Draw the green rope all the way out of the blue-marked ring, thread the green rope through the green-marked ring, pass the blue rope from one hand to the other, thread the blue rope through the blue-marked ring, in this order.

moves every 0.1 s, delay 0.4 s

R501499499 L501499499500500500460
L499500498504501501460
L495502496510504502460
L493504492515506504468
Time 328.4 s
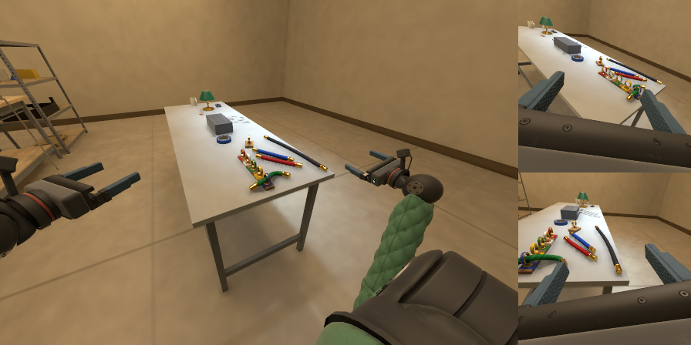C534 R603581399465507593588470536110e588683292 L420556341532507595595503468110e321595204

R500498499 L492506488517506505500
L494509485518507507500
L495511483517508508500
L496512482516508509500
L496512481515508510500
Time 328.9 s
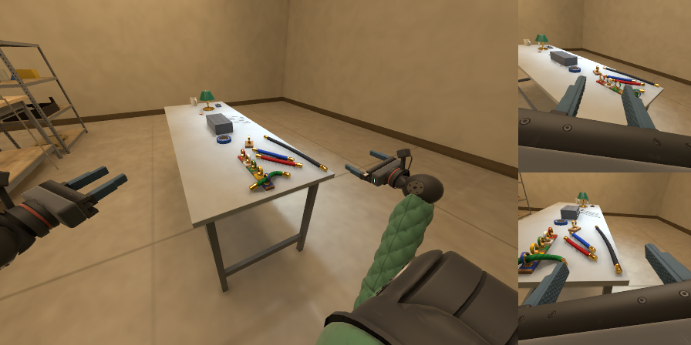C534 R603581399465507593588470536110e588683292 L418557339537494593592512464052e322598197

L497512480514510511500
R501499499 L498512480512511511500
L497511481510511512500
L498510482509512513500
L498508484507513514500e490467494
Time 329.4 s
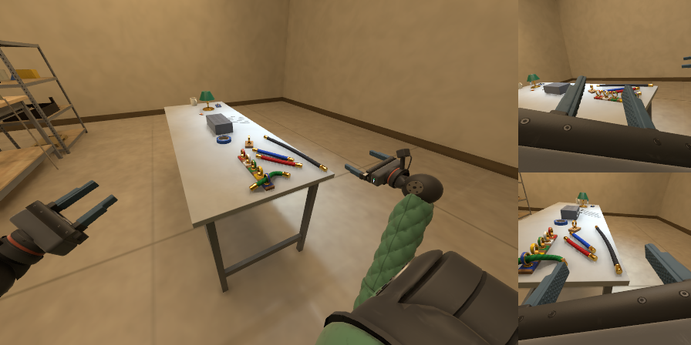C534 R603581399465507593588470536110e588683292 L415564330553476582583538458052e326606180

L499508487505513515500e489465500
L498507489503512516500
L499506491501512517500
L500505493500511517500
L501504496499509517500
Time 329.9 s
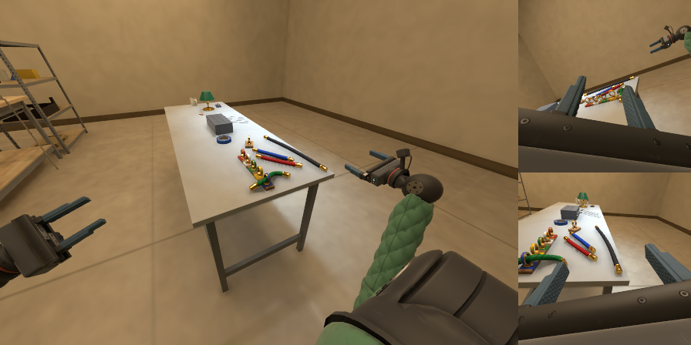C534 R603581399465507593588470536110e589683292 L413570321574478564561562451052e325595171

L502505499499508518500
L504506501498507519500
L506507504498506520500
L507508507498505520500
L508510510498503520500
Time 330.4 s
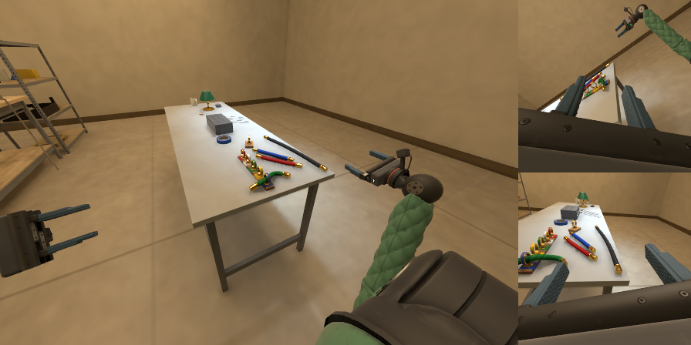C534 R603581399465507593588470536110e589683292 L412574318588502548529577443052e321581173

L509511513498502520500
L512511517498500520500
L514511522498499520500e494487542
L517512527499497520500
L519513532499495519500
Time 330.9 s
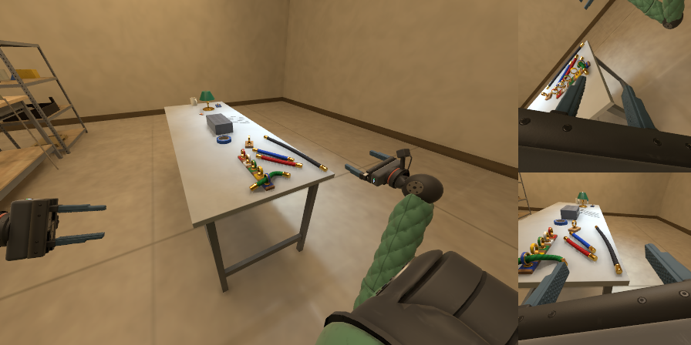C534 R603581399465507593588470536110e589683292 L415579321585535540496579439052e318575184

L524513538499493518500
L528512543499491516500
L532511545500490512500e510490572
L534510544500489509500e515492572
L535508542499489505500e518497568
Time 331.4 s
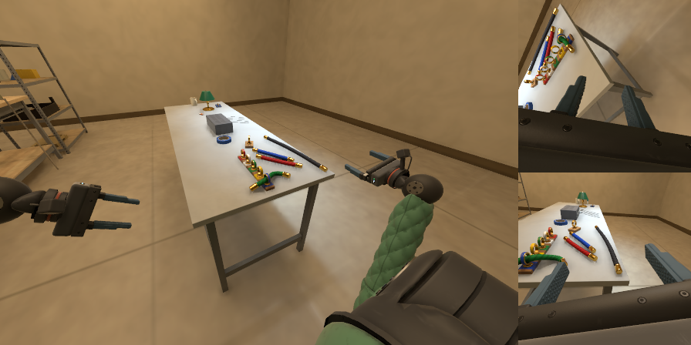C534 R603581399465507593588470536110e588683292 L423587335566562542472572436052e316569207

L537508541498488501500e522502566
L539509541498488498500e525507563
L539511539497489496500e527511558
L539511538496489494500
L541513539495488492500
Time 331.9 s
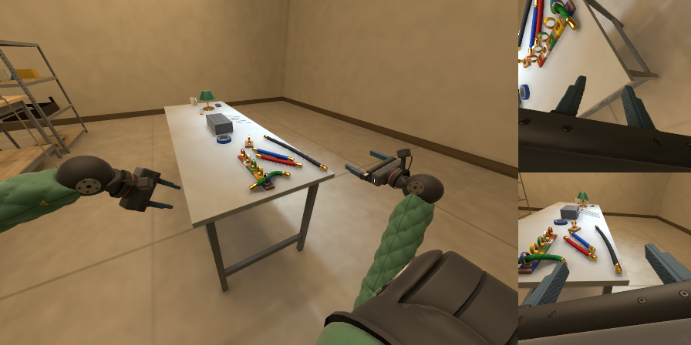C534 R603581399465507593588470536110e588683291 L440592359546573550473566430052e322564243

L541513538493487490500
L539514535492488488500
L538514534491488487500e534524539
L536514532491488486500e534524535
L536513531491489486500e534524532
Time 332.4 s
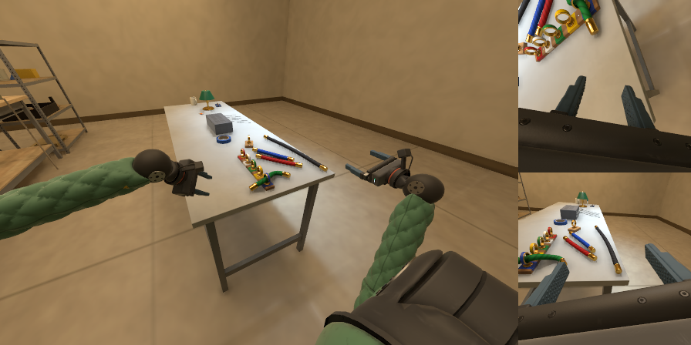C534 R603581398465507593588470536110e588683291 L461599380542573554495561421052e336569273

L533514529491489487500
L531512527490489487500
L530512525490489487500
L528511524490490487500
L526510522491490488500
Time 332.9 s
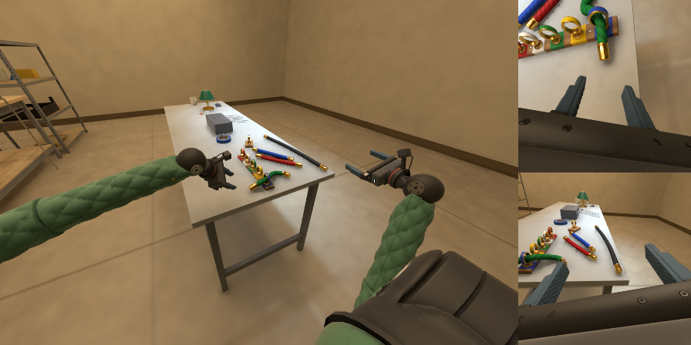C534 R603581398465507593588470536110e588683291 L481607398547572550525544414052e353580293

L518506515494493491500
hold
L500498500500499499500
L499498498
hold
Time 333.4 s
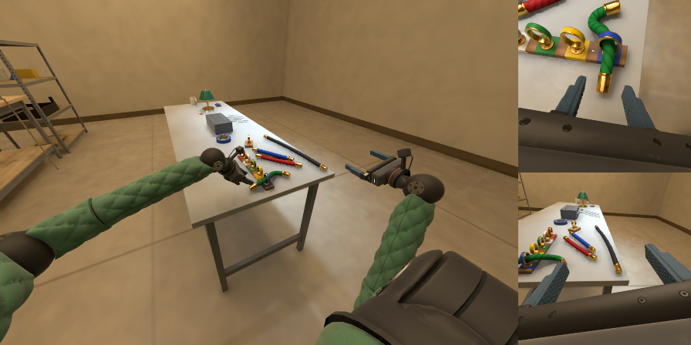C534 R603581398465507593588470536110e588683291 L496613411554570547548520415052e369591304

L502503500499500500500
L504510503498501499500
L507519506497501498500
L509526509496501496500
L510526509497501497500
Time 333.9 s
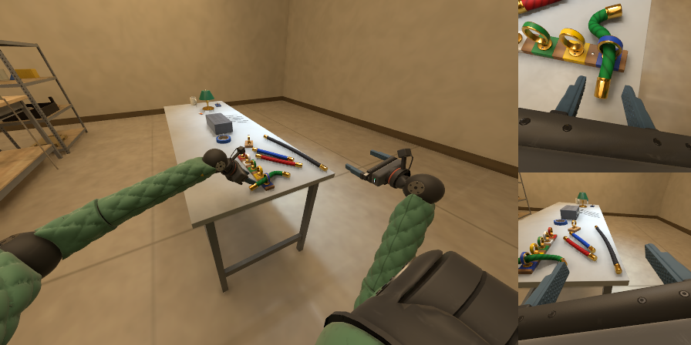C534 R603581398465507593588470536110e588683291 L497614412555569547550518415052e372593305

L509522507498501498500
L507516505499500499500
L505511503
L503504501500500500500
L501501499
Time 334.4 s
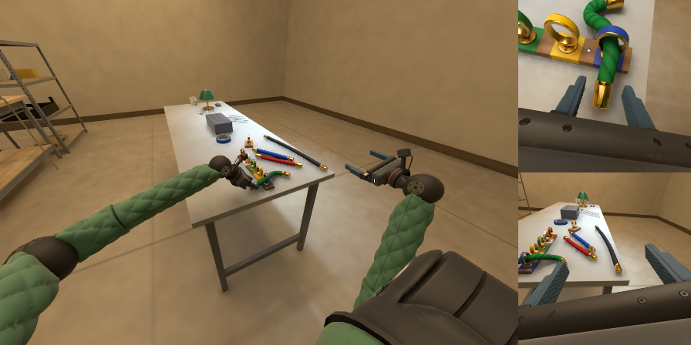C534 R603581398465507593588470536110e588683291 L501626416558570542549511413052e377599306

hold
hold
hold
L500498499
hold
L500496498
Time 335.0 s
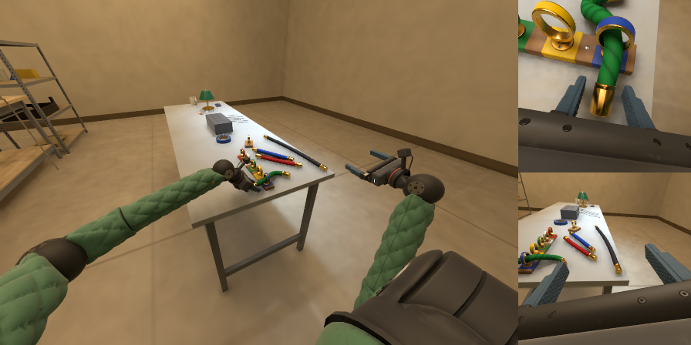C534 R603581398465507593588470536110e588683291 L503630417559570541549510413052e380602307

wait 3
L500498499500500500460
L500498499500500500460
L500498498500500500460
L500498498500500500460
L499498499500500500473
hold
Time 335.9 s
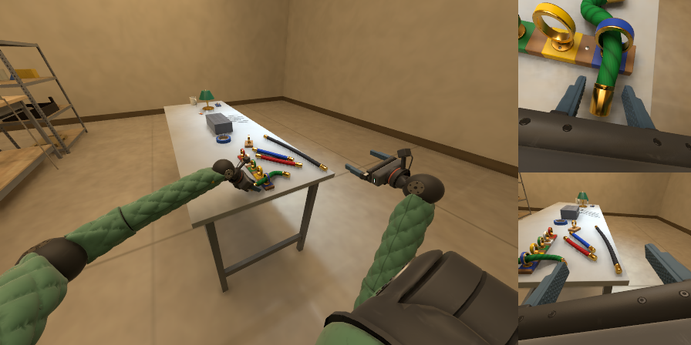C534 R603581398465507593588470536110e588683291 L503630417559570541549509413052e380602307

L499498498
L496497496
L491496494
L482493491
L474492488500501500500
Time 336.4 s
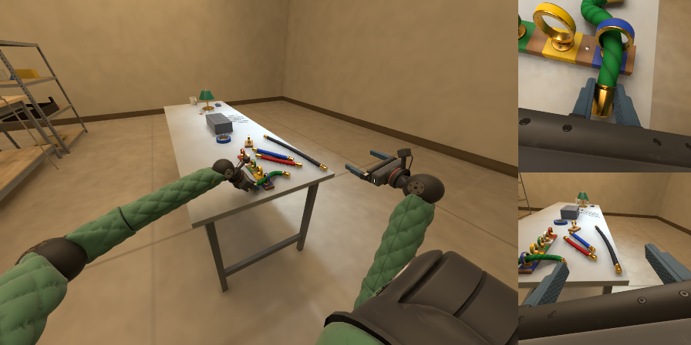C534 R603581398465507593588470536110e588683291 L503630417559570541549509413027e380602307

L464492485500503500500
L457494484499504501500
L451495485499505502500
L451496487499506502500
L448497490499507503500
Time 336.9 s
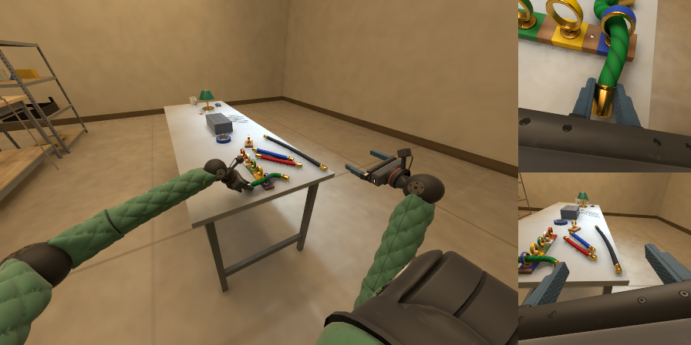C534 R603581398465507593588470536110e588683291 L495628413559570540548510413027e374601304

L447499494499507503500
L449499503499508503500
L454500514498509503500
L462500528499510503500
R501499499 L469501539499511503500
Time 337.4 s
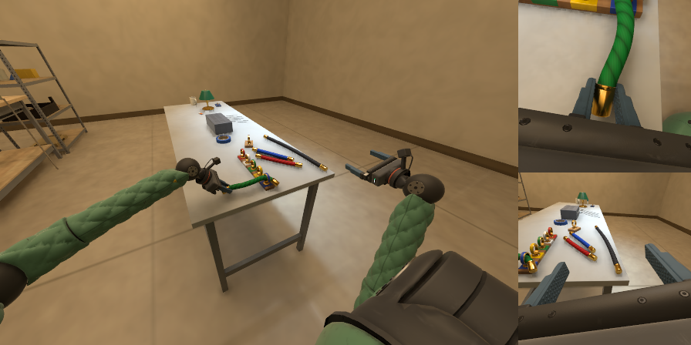C534 R603581398465507593588470536110e588683291 L469627408560573533538510408027e359599292

L476501546500512504500
L481501550500511504500
R499498498 L484501550500510503500
L486501549500510503500
L490501544501509503500
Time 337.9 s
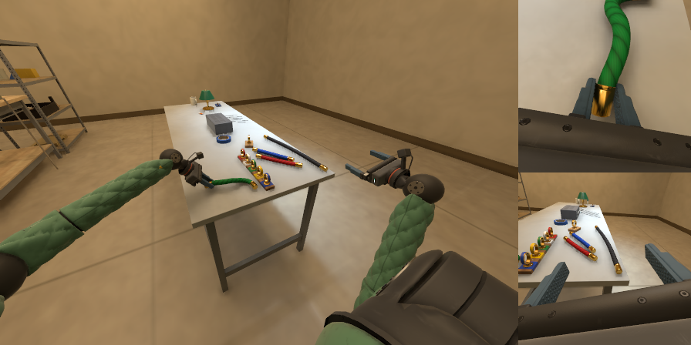C534 R603581398465507593588470536110e588683291 L449628421561576519519509402027e360596294

L493502539501507502500
L496502528501504501500
L498501516501502501500
L498499506
hold
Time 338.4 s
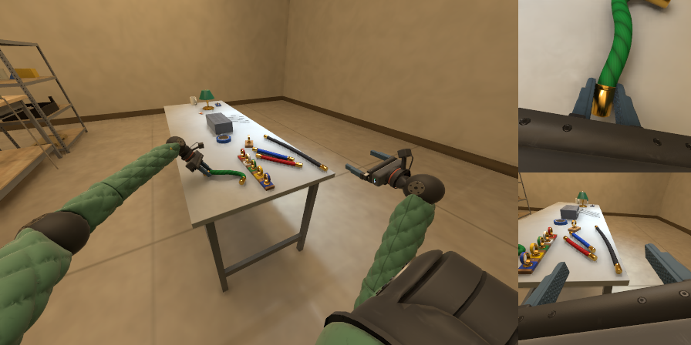C534 R603581398465507593588470536110e588683290 L441630446561579508500509400027e384587315

L500498498500500500500
hold
hold
L500497499
L500497498500500500525
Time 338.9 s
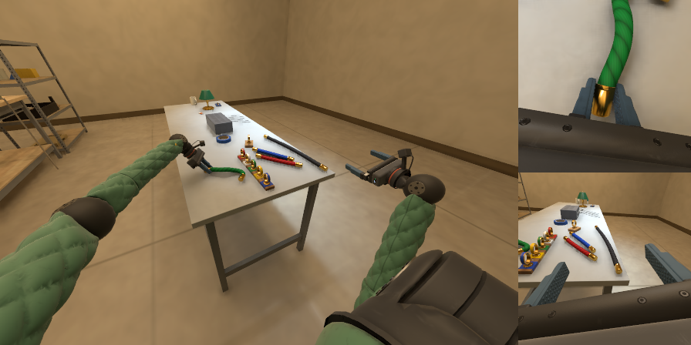C534 R603581397465507593588470536110e588683290 L440631453560580506497510401027e397582322

L500498498
hold
hold
hold
L499494498500499500500
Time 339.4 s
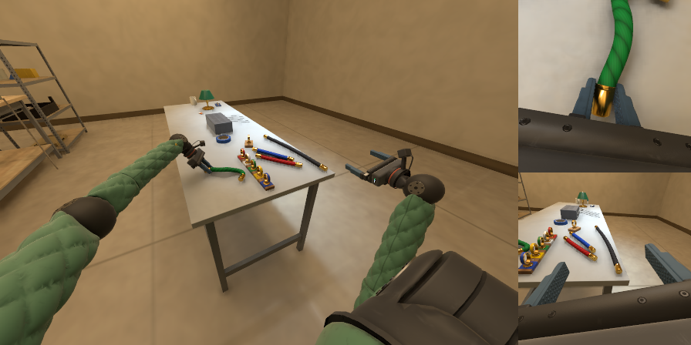C534 R603581398465507593588470536110e588683290 L440631453560580506496510401037e398582323

L497488498500497500500
L495480498500494499500
L493474498500492499500
L496476499500488499500
L500484500501485499500
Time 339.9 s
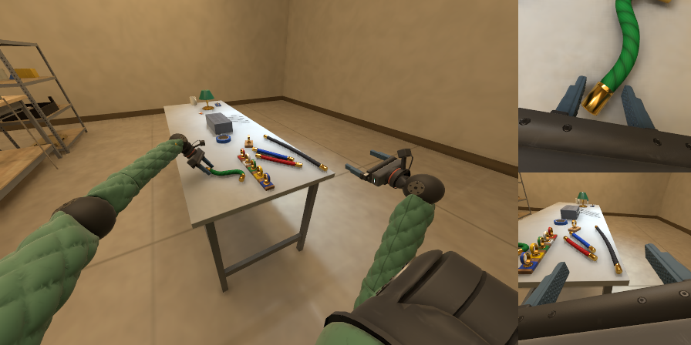C534 R603581398465507593588470536110e588683290 L440630453560580506498510400052e398582323

L504492500501482498500
L505495500501481498500
R500498499 L505496500500481498500
L505495500501482498500
L505495500501481498500
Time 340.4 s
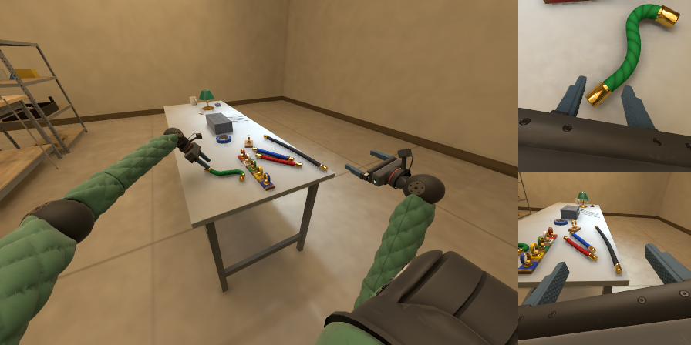C534 R603581398465507593588470536110e588683290 L439620454558579521522510403052e385581317

L505496500501481498500
L504495501501481498500
L505496500501482498500
L504496500500481498500
L504496499500481498500
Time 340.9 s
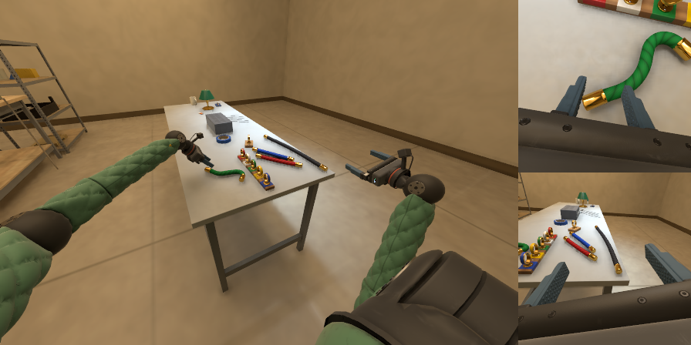C534 R603581398465507593588470536110e588683290 L441619454551577539552509415052e377582312

L504495499501481498500
L504495499501481499500
L503496500500481499500
L503496500500481498500
L503496499501481498500
